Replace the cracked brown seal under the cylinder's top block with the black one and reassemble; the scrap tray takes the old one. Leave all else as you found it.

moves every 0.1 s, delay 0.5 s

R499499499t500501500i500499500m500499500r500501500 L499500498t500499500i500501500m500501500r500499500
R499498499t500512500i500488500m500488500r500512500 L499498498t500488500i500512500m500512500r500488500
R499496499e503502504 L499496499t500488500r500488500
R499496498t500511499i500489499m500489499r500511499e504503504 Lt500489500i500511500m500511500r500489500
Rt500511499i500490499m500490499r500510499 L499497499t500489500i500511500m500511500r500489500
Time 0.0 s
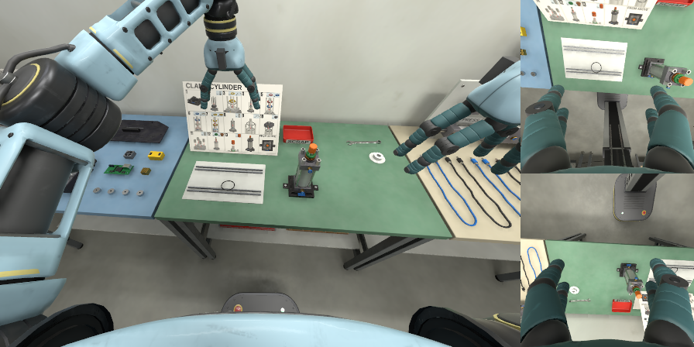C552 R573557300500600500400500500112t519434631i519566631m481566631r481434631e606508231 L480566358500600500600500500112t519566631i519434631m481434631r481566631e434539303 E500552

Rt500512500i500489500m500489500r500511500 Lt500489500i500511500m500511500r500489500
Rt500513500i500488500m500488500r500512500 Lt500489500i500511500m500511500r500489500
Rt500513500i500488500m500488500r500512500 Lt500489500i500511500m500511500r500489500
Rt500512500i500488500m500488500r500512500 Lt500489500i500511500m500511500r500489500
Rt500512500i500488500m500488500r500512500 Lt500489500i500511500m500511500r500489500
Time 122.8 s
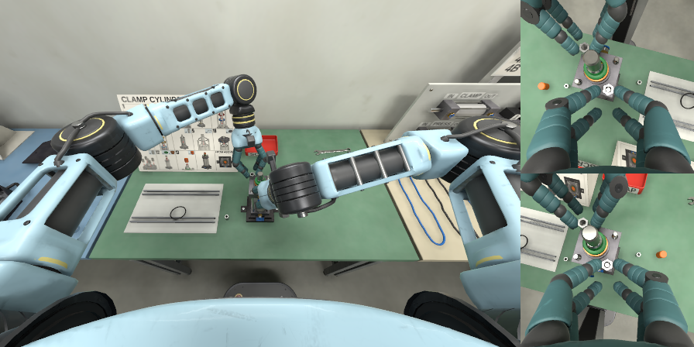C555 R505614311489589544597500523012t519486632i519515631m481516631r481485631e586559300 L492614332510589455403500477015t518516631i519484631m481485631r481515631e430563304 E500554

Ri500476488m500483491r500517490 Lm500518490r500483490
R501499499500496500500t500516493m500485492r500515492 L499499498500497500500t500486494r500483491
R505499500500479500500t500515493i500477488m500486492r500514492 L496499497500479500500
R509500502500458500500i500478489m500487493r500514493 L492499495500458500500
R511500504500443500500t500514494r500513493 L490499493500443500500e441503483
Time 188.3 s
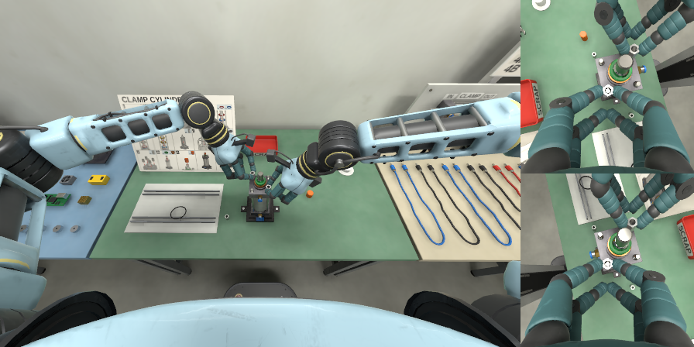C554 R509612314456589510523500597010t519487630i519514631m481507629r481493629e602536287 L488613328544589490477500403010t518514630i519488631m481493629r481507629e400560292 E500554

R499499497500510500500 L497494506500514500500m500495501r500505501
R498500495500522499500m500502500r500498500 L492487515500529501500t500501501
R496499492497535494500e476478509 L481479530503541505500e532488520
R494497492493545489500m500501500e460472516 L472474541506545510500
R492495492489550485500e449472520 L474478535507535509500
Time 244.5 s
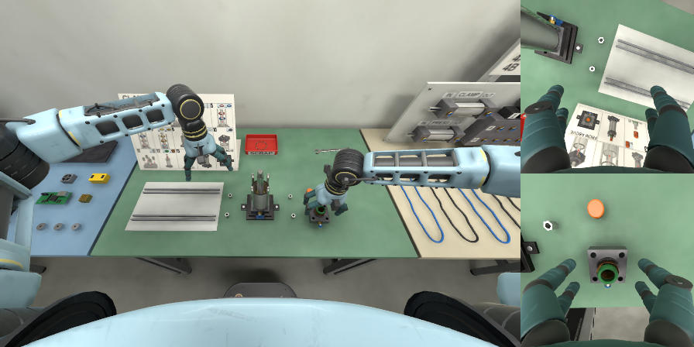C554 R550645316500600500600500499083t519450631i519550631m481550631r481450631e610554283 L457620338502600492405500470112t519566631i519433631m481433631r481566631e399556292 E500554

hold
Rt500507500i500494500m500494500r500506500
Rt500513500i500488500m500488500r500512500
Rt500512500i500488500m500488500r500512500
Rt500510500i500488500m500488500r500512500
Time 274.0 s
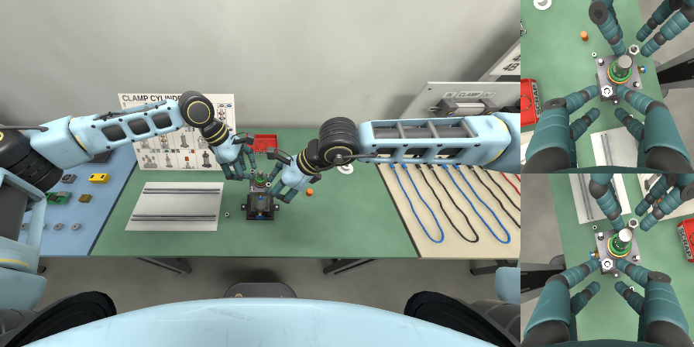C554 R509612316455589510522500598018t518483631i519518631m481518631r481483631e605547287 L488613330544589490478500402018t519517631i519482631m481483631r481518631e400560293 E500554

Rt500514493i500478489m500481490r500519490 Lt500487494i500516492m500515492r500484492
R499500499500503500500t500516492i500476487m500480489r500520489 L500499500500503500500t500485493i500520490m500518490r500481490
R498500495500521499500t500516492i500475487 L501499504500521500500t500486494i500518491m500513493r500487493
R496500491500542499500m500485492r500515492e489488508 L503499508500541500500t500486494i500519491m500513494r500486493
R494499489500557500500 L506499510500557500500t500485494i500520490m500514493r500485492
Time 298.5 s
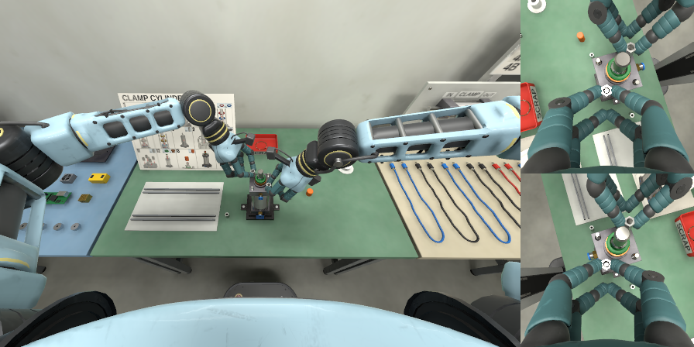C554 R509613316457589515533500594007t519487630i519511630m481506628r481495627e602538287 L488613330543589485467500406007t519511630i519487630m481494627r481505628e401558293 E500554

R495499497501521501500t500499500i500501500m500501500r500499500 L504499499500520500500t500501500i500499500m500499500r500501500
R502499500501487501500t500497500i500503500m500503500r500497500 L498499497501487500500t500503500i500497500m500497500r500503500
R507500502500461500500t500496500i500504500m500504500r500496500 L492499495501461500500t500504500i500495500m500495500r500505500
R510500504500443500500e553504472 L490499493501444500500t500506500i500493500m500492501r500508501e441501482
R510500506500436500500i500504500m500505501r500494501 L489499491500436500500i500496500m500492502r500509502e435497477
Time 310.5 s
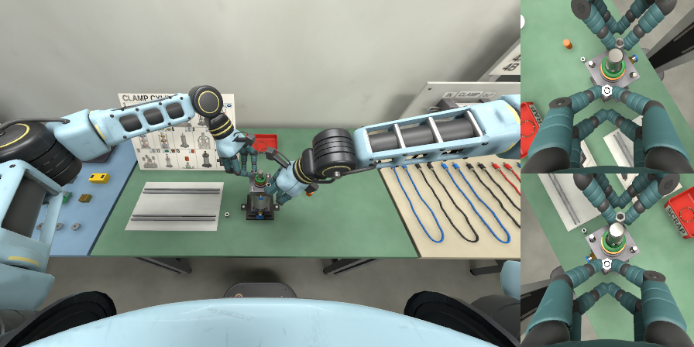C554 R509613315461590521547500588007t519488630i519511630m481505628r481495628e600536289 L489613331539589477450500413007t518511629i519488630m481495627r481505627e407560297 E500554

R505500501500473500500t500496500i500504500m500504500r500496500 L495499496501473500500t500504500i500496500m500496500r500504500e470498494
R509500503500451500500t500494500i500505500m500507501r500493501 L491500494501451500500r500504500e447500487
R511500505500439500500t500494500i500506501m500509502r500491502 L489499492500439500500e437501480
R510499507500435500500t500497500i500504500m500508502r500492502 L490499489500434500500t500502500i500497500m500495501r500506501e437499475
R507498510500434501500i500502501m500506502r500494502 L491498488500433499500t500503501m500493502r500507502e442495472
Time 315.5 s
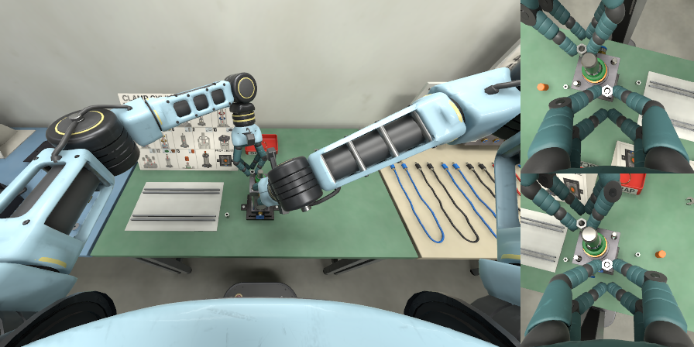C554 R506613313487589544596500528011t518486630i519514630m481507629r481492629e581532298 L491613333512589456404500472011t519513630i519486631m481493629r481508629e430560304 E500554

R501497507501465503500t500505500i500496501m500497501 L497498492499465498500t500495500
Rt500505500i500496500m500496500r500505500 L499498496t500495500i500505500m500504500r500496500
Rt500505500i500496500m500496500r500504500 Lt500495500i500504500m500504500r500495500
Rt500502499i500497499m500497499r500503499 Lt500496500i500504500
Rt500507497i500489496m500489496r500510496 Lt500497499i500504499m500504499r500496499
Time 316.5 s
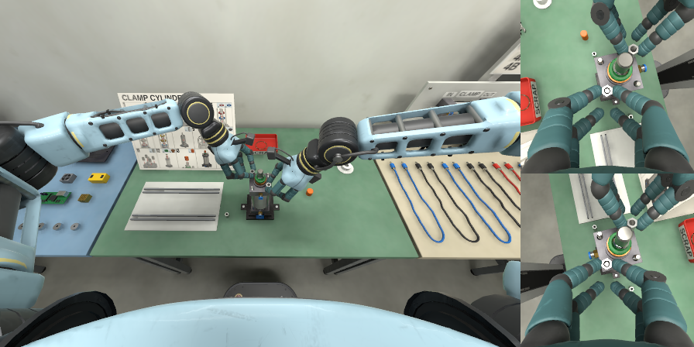C554 R509613316455589510521500598011t519486631i519513631m481512630r481489631e602536287 L488613330544589490478500402011t519513631i519486631m481488631r481512631e400558293 E500554

R493500489500562500500e474495519 L507499509500561500500t500485493i500524487m500518490r500483490
R490499490501566501500e457495527 L510499508500565500500r500483490
R488499492501567501500e444498532 L512499506500566499500
R489499494502555501500t500508497i500488495m500491496r500509496e447499527 L511499504500555499500t500493497i500513495m500509496r500491496
R493499496502534501500t500501500i500501500m500500499r500500501e465500516 L507499501500534500500t500500499i500500501m500499500r500499500
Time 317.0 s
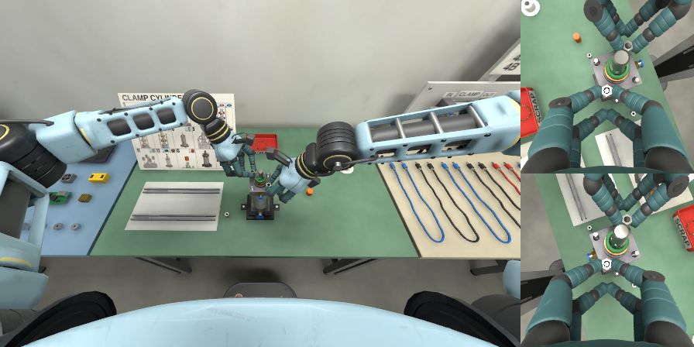C554 R509613316459590518540500592007t519488630i519511630m481505628r481495628e601535288 L488613331541589482460500408007t519511630i519488630m481495628r481505628e403559294 E500554

R499499498501504501500t500498500i500502500m500502500r500498500e496499501 L501499498501504500500t500502500i500498500m500498500r500502500
R505500501500473500500t500496500i500504500m500504500r500496500 L495499496501473501500t500503500i500496500m500496500r500504500
R509500503500451500500t500494500i500505500m500507501r500492500 L491499494501451500500t500506500i500493499m500492500r500509500
R510500505500439500500t500494500i500505500m500509502r500491501 L489499492501439500500t500507501i500494500m500491502r500510502e435501479
R510499507500435501500t500497500m500508502r500492502 L490499490500434499500t500504501i500497500m500492502r500508502e436496475
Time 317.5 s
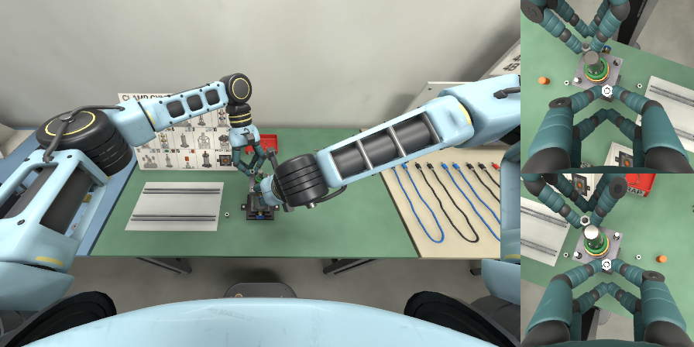C554 R506613313485590542594500534007t519488630i519511630m481505628r481495628e584534297 L491614333516589457406500466007t519511630i519488630m481494628r481505628e427560304 E500554

R508498510500434501500m500506502r500494502 L491499488500433499500r500506501e442494472
R504498510501446502500t500509500i500496500m500498501r500502501 L494499488499444498500t500495500i500504500m500503501r500497501e457495476
R501498507501466503500t500509501i500496501r500503501 L497498491499465498500r500496501
R500499503t500504500r500504500 Lt500495500i500504500
R501499501500494501500i500496500m500496500r500504500 L500499498t500495500i500504500m500504500r500496500
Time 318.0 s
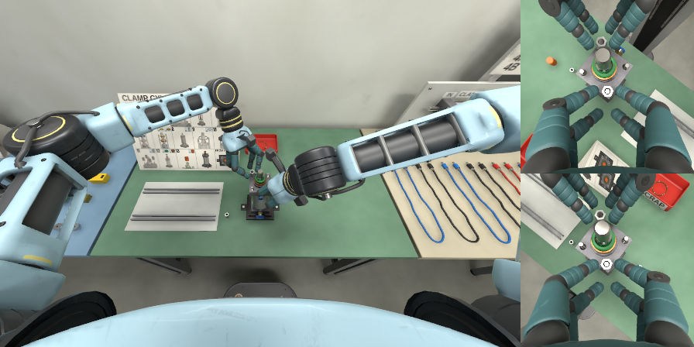C554 R508613314470590532572500569021t519481630i519518631m481514630r481486629e593534293 L489614332530590468427500431022t519519631i519481631m481485630r481515630e417560301 E500554

Rt500503499i500497499m500497499r500503499 Li500504500
Rt500509497i500489495m500490496r500510496 Lt500499500i500502500m500501500r500499500
Rt500515494i500481491m500482491r500518491 Lt500494497i500509497m500509496r500490496
Rt500517492i500477488m500479489r500521489 Lt500488494i500517492m500517491r500482491
R499500497500512500500m500484491r500516491 L501500501500511500500t500487494i500520490m500519490r500481490
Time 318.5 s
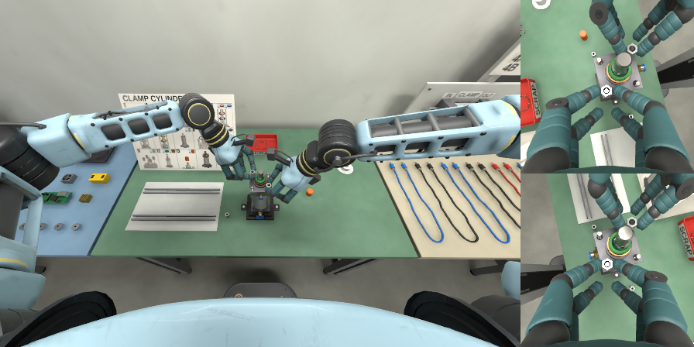C554 R509613316456589510523500597012t519487631i519515631m481514631r481486631e602538288 L488614330544589490477500403015t519515631i519484631m481486631r481514631e400558293 E500554

R498500493500532499500t500517492i500477488m500484491r500516491 L502500505500531501500t500489495i500519491m500514493r500486493
R495500490500551499500 L504499509500550500500t500487495i500521490m500516492r500484492
R493500489500562500500 L507499510500562500500t500487494i500522489m500516491r500483491
R491500490501566501500 L510499509500566499500
R489499492501567501500e444496530 L512499507500567499500t500488494i500520490m500515492r500485492e571498522
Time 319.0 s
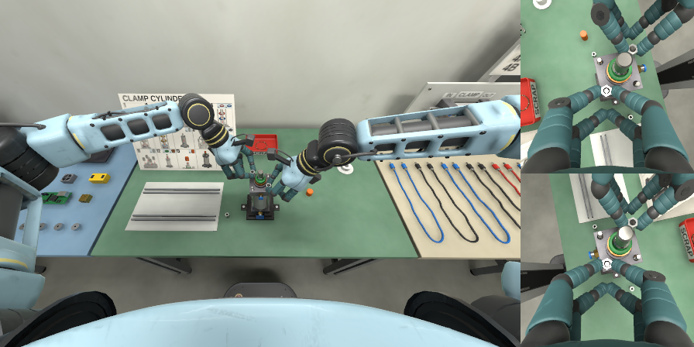C554 R509613316455589509521500598007t519488630i519512630m481505628r481494628e602538288 L488614329544589490478500402008t519511630i519487631m481494629r481506629e400558293 E500554

R490499494501556501500t500509497i500488495m500492496r500508496e446498525 L511499504500555500500t500494497i500510496m500508496r500492496
Rt500501500i500501500m500501500r500501500 Lt500500501i500499500m500501500r500501500
R497499498t500498500i500502500m500502500r500498500 Lt500502500i500498500m500498500r500502500
Rt500496500i500504500m500504500r500496500 L501499498501504500500t500504500i500496500m500496500r500504500
Rt500494500i500506500m500507501r500492501 Lt500506499i500493500m500491500r500508500
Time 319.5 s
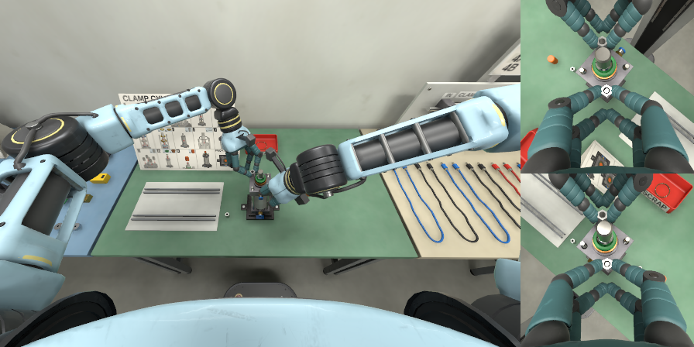C554 R508613314475590536582500558007t519489630i519512630m481505628r481494628e593533293 L490614333526589462418500443007t519511630i519487630m481494629r481505629e416561301 E500554

Rt500494500m500509502r500491502 Lt500506500i500494500m500491501r500509501
Rt500497500m500508502r500492502 Li500498501m500492502r500508502
Rt500499500m500506502r500494502 Lm500494502r500506502
R501500499501497500500 L499499499500496500500
R504500501500479500500 L496500497500479500500
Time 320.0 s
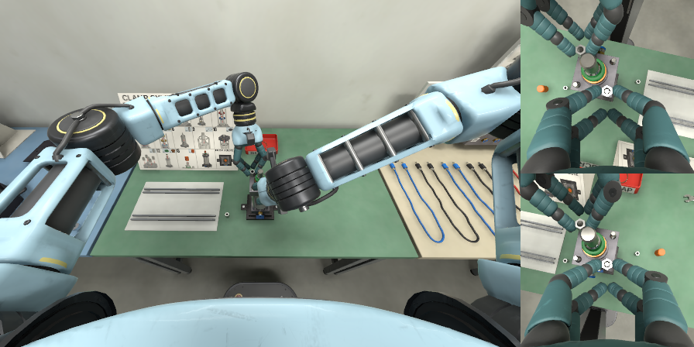C554 R506613313490589544598500522014t518485631i519515630m481509628r481491628e580532298 L492613333510589455402500479014t519515631i519484631m481491629r481509629e431559305 E500554

R508500503500459500500m500502500 L492500495500459500500r500501500
R510500504500443500500r500499500e554503473 L490500493500444500500e440501483
R510499506500437501500m500501500 L489499490500436500500e437498478
R509499508500435501500 L490498488500434499500e440495474
R506498510501438502500t500505500i500496500m500496500r500505500 L492498487500437499500t499496501i500506500m500505500r500495500e447495472
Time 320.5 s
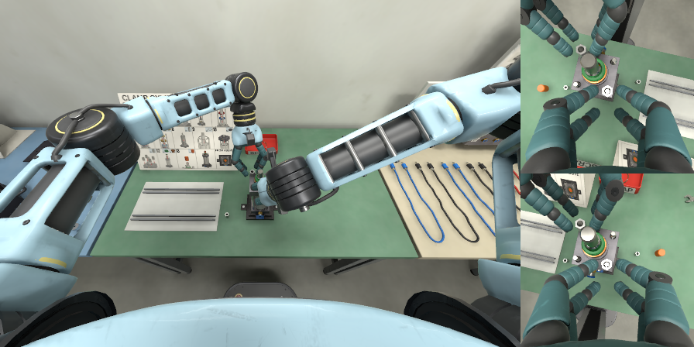C554 R506613313489589544597500524022t518481631i519519631m481518631r481482631e580532298 L492613333511589456403500476022t519520631i519481631m481481631r481519631e431559305 E500554

R503498509501455502500r500505500 L495498490499455498500e464494479
R501498505501475502500t500505500m500496500 L498498494499475498500t500495500i500506500m500505500r500495500e483498489
Rt500505500i500496500m500496500r500505500 Lt500494500i500501500m500505500r500495500e494500496
Rt500501500i500496500m500496500 Lt500496498i500508497m500506498r500494498
Rt500499500m500496500 L500500498t500492496i500516493m500513494r500487494
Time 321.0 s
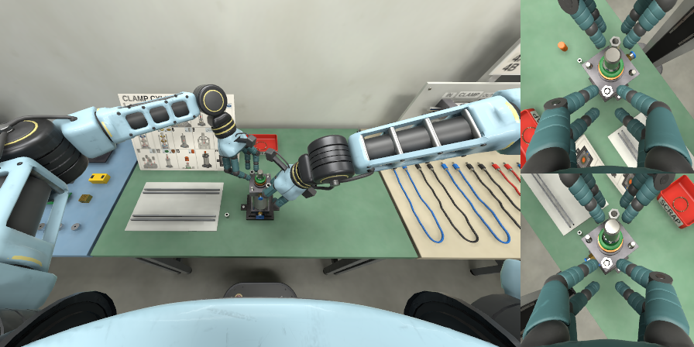C554 R509614315462590522550500587022t518481631i519520631m481519631r481481631e597533289 L488614331538590478450500413022t519520631i519481631m481481631r481519631e409559298 E500554

Rt500503499m500498499r500502499 Lt500487493i500524488m500520489r500480489
Rt500510497i500490496m500490496r500511496 Lt500487494i500524487m500518490r500482490
Rt500516493i500481491m500482491r500519490 Lt500485494i500525487m500517491r500483491
R500499499t500517492i500478488m500479489r500521488
R500499499500503500500i500479489m500484491r500516490 L500499499500504500500
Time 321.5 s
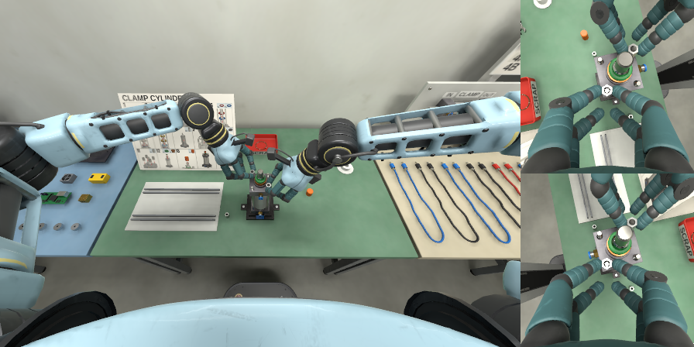C554 R509613316455589510521500598011t518486631i519514631m481513631r481488631e601536287 L488613330544589490479500402010t519513631i519487631m481489630r481511630e400558292 E500554

R499500495500521500500i500479489r500516491e498498501 L501499503500521500500
R497500492500542499500e493497506 L503500507500542500500
R494499490500557500500 L506500509500557500500
R492499490501564500500 L509500509500564500500
R490499491501567501500t500516493i500478489m500483491r500517491 L511500507500566500500t500487494m500515492r500485492
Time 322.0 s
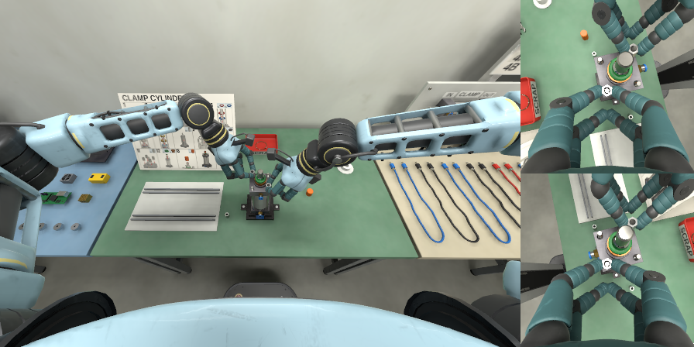C554 R509613316456589510522500598007t518488631i519512630m481506628r481495628e601536287 L488613330544589490478500402007t519511630i519488631m481495628r481505628e400558292 E500554

R489499493501564501500t500513494i500483492m500487493r500513493e442497530 L512499505500563500500t500490496i500519491m500512494r500488494e569498519
R491499496502546502500t500505498i500494498m500496498r500504498 L509499502500545500500t500497498i500507497m500504498r500496498e549496510
R496499498501521501500t500499500i500501500m500501500r500499500 L504499499500521500500t500501500i500499500m500499500r500501500
R502499500501488501500t500497500i500504500m500503500r500497500 L498499497501488500500t500503500i500497500m500497500r500503500
R508500502500461500500t500496500i500505500m500505500r500495500 L493500495501461500500t500504500i500495500m500495500r500505500
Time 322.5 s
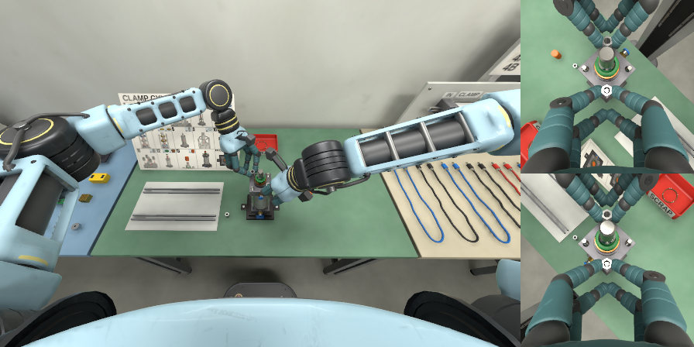C554 R508613314472590534576499566007t518488630i519511630m481506628r481495628e596535291 L489614333529589465424499435007t519511630i519488631m481495628r481505628e413560300 E500554

R510500504500444500500t500494500i500507500m500508501r500491501 L490500493501443500500t500507500i500494499m500492501r500508501e440500484
R510500506500436500500i500504501m500508502r500490502 L489499491500436500500t500505501i500495500m500491502r500509502
R508499508500434501500t500498500m500507502r500492502 L490498488500434500500i500498500m500492502r500508502
R506498510500437502500t500504501i500497501m500499502r500501502 L492498487500437499500t500496501i500504501m500501502r500499502
R503497509500455503500t500504500i500496500m500498501r500503501 L495498490499454498500t500495500i500505500m500502501r500498501
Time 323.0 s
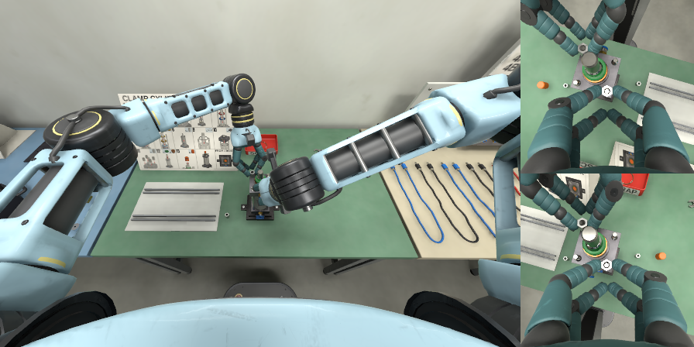C555 R506614313485589543594500533012t518485631i519514630m481509628r481493629e582534298 L491614333515589457405500467012t519514630i519485631m481492628r481508628e429560304 E500554

Rt500505500i500495500m500496501 L498498494t500494500i500505500m500504501r500496501
Rt500506500i500495500m500496500r500504500 Lm500502500r500498500
R500500500501497500500t500504499i500494498m500494498r500506498 L500499498500497499500t500495498i500508497m500507497r500493497
Rt500509496i500486494m500486494r500515494 Lt500490495i500517493m500516493r500484493
Rt500515493i500479489m500479489r500521489 Lt500485492i500525487m500523488r500477488
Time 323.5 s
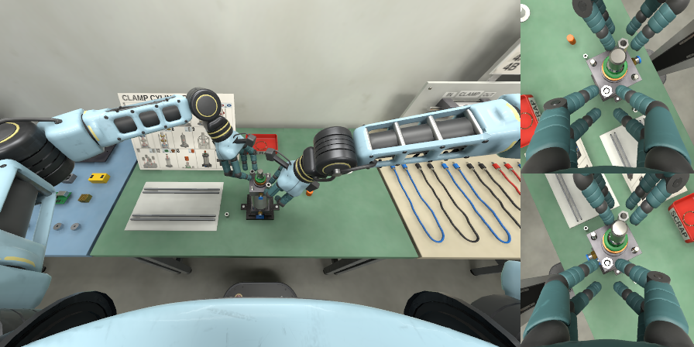C554 R509613316459590515535500594019t518482631i519517631m481516631r481485631e600536288 L488614330541590485465500406018t519517631i519482631m481484631r481516631e405559296 E500554

R500499499500500500500t500516492i500479488m500482489r500519489 L500499499t500485493i500525487r500481490
R500499498500504500500t500517492i500478488m500482490r500518490 L500499500500504500500i500525487
R499499495500522500500 L501499503500522501500
R497500491500542499500e487481505 L503499507500542501500e534503519
R495500489500557500500e475482513 L506499509500557500500e550503527
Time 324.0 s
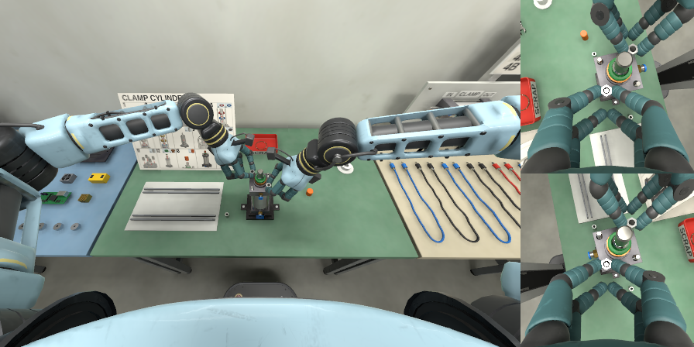C554 R509613316455589510521500598008t518487631i519511630m481507629r481494629e602538288 L488613329545589490479500402008t519511630i519487631m481494628r481506628e400558292 E500554

R492499489500564501500e462487522 L509500509500564500500e561502527
R490499491501567501500e449493529 L511500507500566499500e568501524
R489499492501564501500t500512495i500483492m500486493r500513493e442497530 L512499505500563499500t500490495i500519491m500513493r500487493e569499519
R491499495501545501500t500504499i500494498m500495498r500505498e455499521 L509499502500545500500t500496499i500507498m500504498r500496498
R496499497501521501500t500499500i500501500m500501500r500499500 L504499500500520500500t500501500i500499500m500499500r500501500
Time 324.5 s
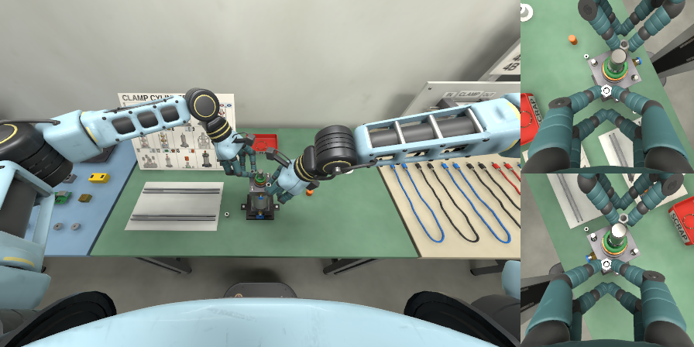C554 R509613315461590521547500588007t518488630i519511630m481506628r481495628e601536288 L488613331539589478452500412007t519511630i519487631m481495628r481505628e404559295 E500554

R503499500501488501500t500497500i500503500m500503500r500497500 L498499497501487501500t500503500i500497500m500497500r500503500
R508500502500461500500t500495500i500504500m500505500r500495500 L493500495501460501500t500504500i500495500m500495500r500505500
R510500504500443500500t501494500i500506500m500508501r500491501 L490500492501444500500t500506500i500494500m500492501r500508501e439500483
R510499506500436500500m500509502r500490502 L490499490500436500500i500496500m500491502r500509502
R508499508500434501500t501498501m500507502r500492502 L490498489500434499500t500503501m500492502r500508502
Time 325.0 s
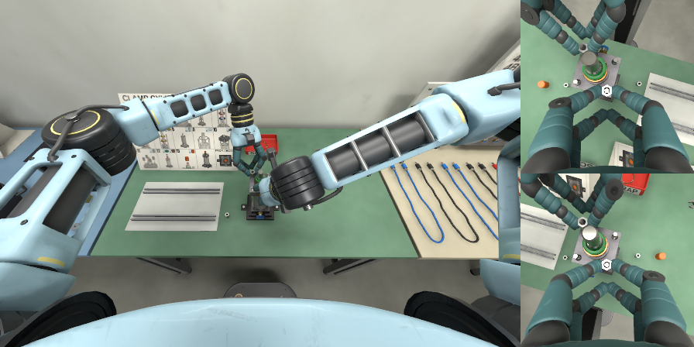C554 R506613313489589544597500525008t518487631i519512630m481507629r481495629e582532298 L492614333512589455403500475008t519512630i519487631m481494628r481506628e429560304 E500554

R506498510500438502500t500504500i500497500m500498501r500502501 L492498488499437499500t500497501i500505500m500501502r500499502
R503498509500455503500i500497501m500497501r500503501e514510493 L495498490499454498500i500505500m500502501r500498501
Rt500505500i500497501m500496501r500504501e506506498 Lt500495500m500503501r500497501
Rt500505500i500496500m500497500r500503500 Lt500495500i500505500m500504500r500496500
Rt500505500i500495500 Lt500497499i500504499m500504499r500496499
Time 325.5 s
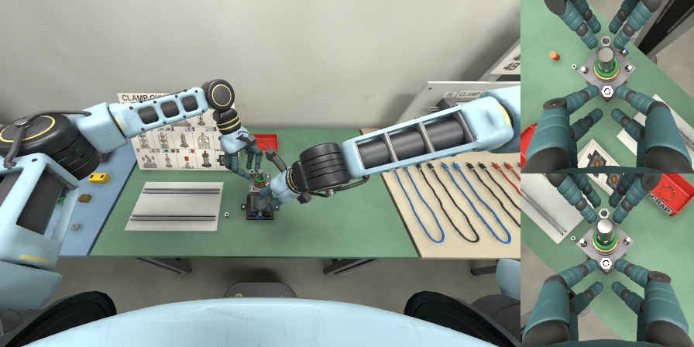C554 R509613314467590529565499576022t519480631i519518630m481515630r481485630e594533291 L489614332533590471434500425021t519519630i519481631m481485629r481515629e414559300 E500554

R500499499500499500500t500503499i500494498m500494498r500507498 Lt500493497i500512495m500511495r500489495
Rt500508496i500487494m500486494r500515494 Lt500488494i500520490m500519491r500481491
Rt500514493i500480489m500479489r500521489 Lt500485493i500525487m500521489r500479489
R500500498501504500500i500481490 L500499499501503500500m500517491
R499500494500521499500t500514493i500480490m500483490r500517490e497496501 L501499503501521500500
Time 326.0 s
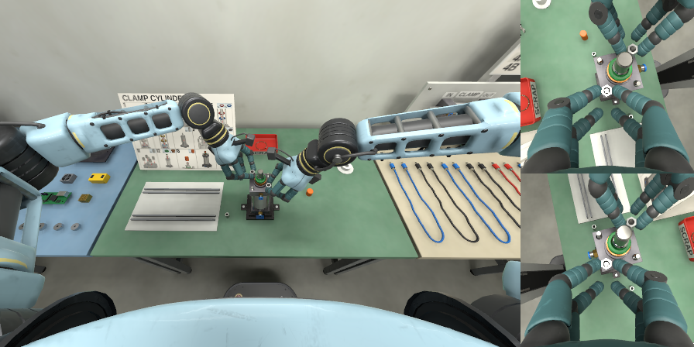C554 R510613316455589510522500598012t519486631i519514631m481513631r481488631e601537287 L488613330544589490478500402011t519513631i519486631m481487631r481513631e400558293 E500554

R497500491500542499500t500514493i500479489m500482490r500517490e491496506 L503499507500542500500
R494499489500557500500 L506499509500557500500
R492499489501564501500 L509499509500564500500
R489499491501567501500 L511500507500566500500
R488499493502564501500t500511496i500484493m500486493r500513493e441497531 L511499505500563500500t500489495i500519491m500513493r500487493e569498519
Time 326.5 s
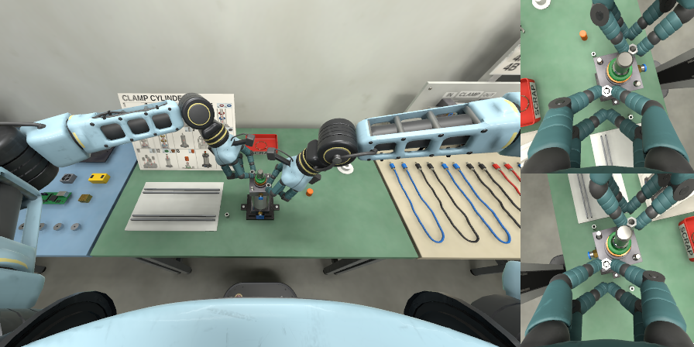C554 R509613316456589511524500597007t519487630i519511630m481506629r481495629e601536287 L488614329544589489476500403007t519511630i519488630m481495628r481505628e400558293 E500554

R491499495502545501500t500504499i500495498m500495498r500505498 L509499502500545500500t500496499i500506498m500504498r500496498
R495499497502521501500t500499500i500501500m500501500r500499500 L504499500500520500500t500501500i500499500m500499500r500501500
R502499500500488501500t500497500i500503500m500503500r500497500 L498499497501487500500t500503500i500497500m500497500r500503500
R507499502500461500500t500495500i500505500m500505500r500495500 L492500495501461500500t500504500i500495500m500495500r500505500
R510499504500443500500 L490500493501444500500t500506500i500494500m500492501r500509501e441500484
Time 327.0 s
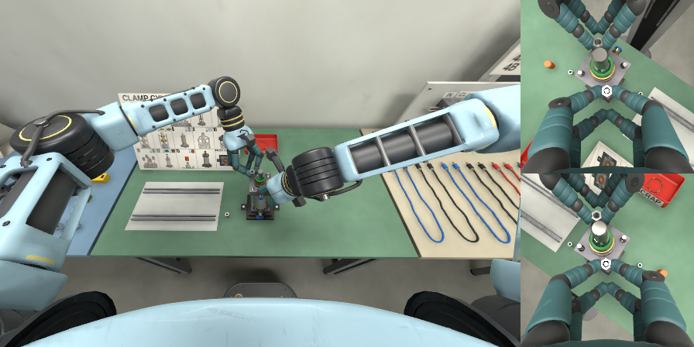C554 R507613313478590538587500550007t519487630i519510630m481506629r481495629e592535294 L490614333522589460413500451007t519511630i519488630m481495628r481505628e419560302 E500554

R510499506500436500500t500498500m500506500r500493500 L490499491500436500500i500496500m500491502r500509502e437497478
R509499508500434501500i500503500m500507501r500492501 L491498489500434499500m500493502r500508502e440494474
R506498510500438502500t500503501i500497501m500499502r500500502 L492498487500437499500t500497501i500504501m500501502r500499502
R503498509501455503500i500497501m500499502r500501502 L495498490499454498500m500502501r500498501
Rt500503501 Lt500496501m500503501r500497501
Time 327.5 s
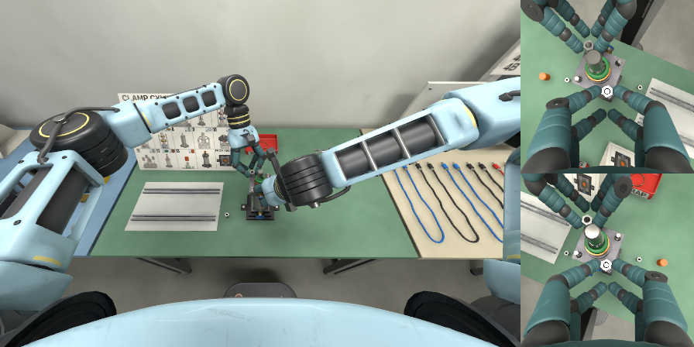C555 R507613313482589541592500540014t518484630i519514630m481509629r481492629e586534296 L491614333518589458408500460014t519515630i519485631m481491628r481508628e425560303 E500554

Rt500505500i500496500m500498500r500502500 L499499497t499495500i500505500m500504500r500496500
R500499500500497500500t500502499i500497499m500496499r500504499 Lt499496499i500505498m500505499r500496499
Rt500507497i500489495m500488495r500512495 L500500498500499500500t500491496i500514494m500513495r500487495
Rt500513494i500481491m500480491r500520491 Lt500486493i500522489m500520490r500480490
Rt500516493i500477488m500478488r500522488 Lt500485493i500525487m500520489r500479489
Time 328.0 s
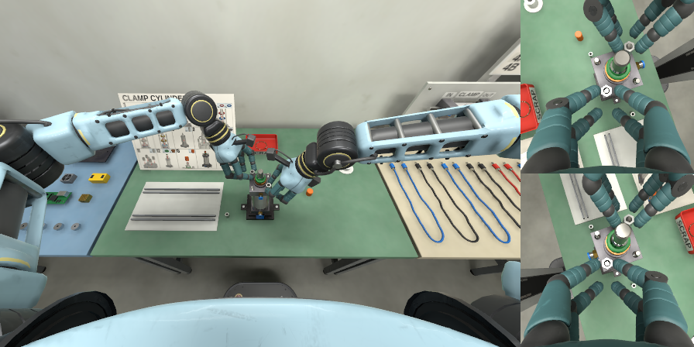C554 R510613316456589512526500597014t518484631i519515631m481513631r481487631e602537288 L488614330543590489474500403016t519516631i519484631m481486631r481515631e402558294 E500554

R500499498500504500500m500482489 L500499499500504500500i500525487
R499500494500521500500t500516492i500478488m500482489 L501499503500522500500i500525487m500517490
R497500490500542500500 L503499507500542500500
R494500488500557500500t500516493 L506499509500557500500
R492499489500564500500 L508499509500564500500e562503528
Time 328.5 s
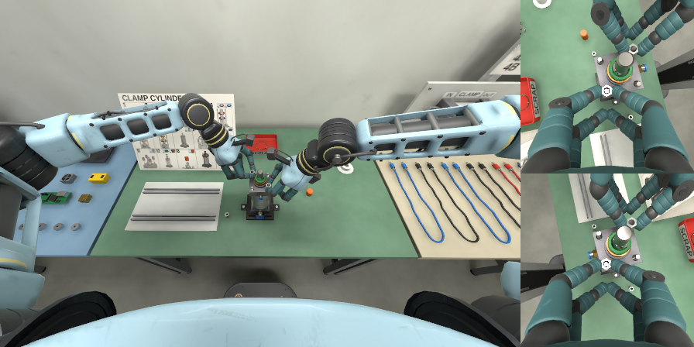C554 R509613316456589510521500598007t518487630i519511630m481505629r481494629e602538288 L488614329544589490479500402007t519511630i519487631m481495628r481506628e400558292 E500554

R490499491501566501500 L511499507500566499500e569500525
R489499493502564501500t500512496i500483492m500486493r500514493 L511499505500563499500t500489495i500519491m500513493r500487493e567497518
R491499495502546501500t500504499i500494498m500495498r500505498 L508499502500545499500t500496499i500507498m500505498r500496498
R495499497501521501500t500499500i500502500m500501500r500499500 L504499500501520500500t500501500i500499500m500499500r500501500
R502500500500488500500t500497499i500503500m500503500r500497500 L498499497501487501500t500503500i500497500m500497500r500503500
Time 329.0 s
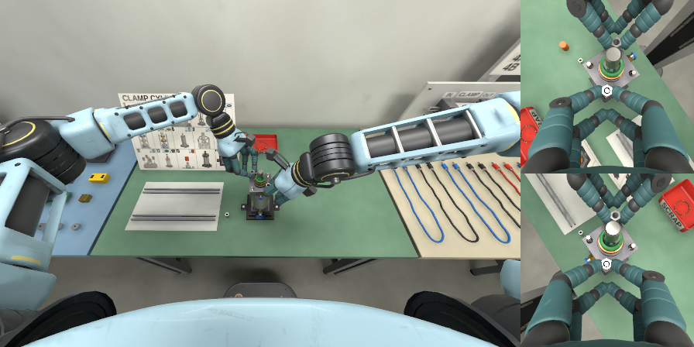C554 R509613314465590528562500578007t519488630i519511630m481505628r481495629e599535289 L489614332535589471437499422007t519511630i519488631m481495628r481505628e408560298 E500554

R507500502500460500500t500496500i500505500m500505500r500495500e540501481 L493499495501460501500t500505500i500495500m500495500r500504500
R510500504500443500500t500494500i500506500m500509501r500491501 L490500492501444500500t500507500i500494500m500491501r500509501
R510499506500436501500t500496501m500509502r500491502 L489499491500436500500t500505500i500496500m500491502r500509502e435497477
R508498508500434501500t500499500m500508501r500492501 L491499489500434499500m500492502r500508502
R506498511501438502500t500504501i500497501m500498501r500503501 L492498488499437498500t500496501i500505500m500502502r500499502
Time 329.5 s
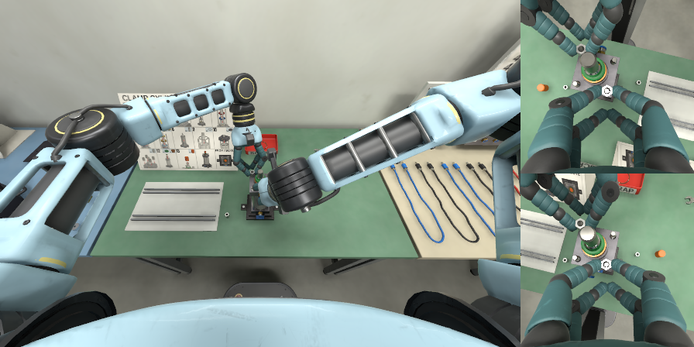C554 R506613313489589544597500524010t518486631i519513630m481507629r481493629e581533298 L492614333511589455403500476010t518513631i519486631m481493629r481507629e430559304 E500554

R503497509501455502500m500497501r500504501 L495498490499454498500t500497501i500505500m500503501r500497501
Rt500504500 Lt500496500i500505500m500504500r500496500
R500499501500490501500t500506500i500495500m500497500r500503500 Lt500495500i500505500m500503500r500496500
Rt500504498i500495498m500496498r500505498 Lt500497499i500504499m500505499r500496499
Rt500508497i500488495m500488495r500512495 Lt500493497i500511495m500512495r500489495
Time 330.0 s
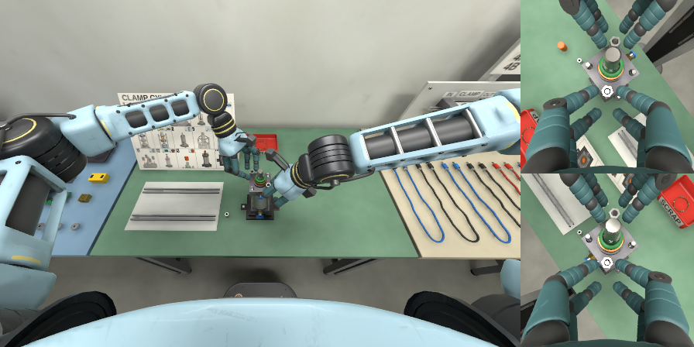C554 R509613315462590522550500587021t518481631i519518630m481517630r481483631e597533289 L489614331538590478450500414022t518519630i519481631m481483631r481517630e409559298 E500554

Rt500513494i500480490m500480490r500520490 Lt500488494i500520490m500519490r500481490
R500499499t500516493i500477488m500479489r500521489 Lt500486493i500524487m500520488r500479488
R500499498500504500500 L500499499500503500500i500523488m500517490r500483490
R499499495500521500500m500482490e497494501 L501499502501521500500t500486494i500524487m500518490r500482490
R497500491500542500500i500478488e491494506 L503499506501542500500
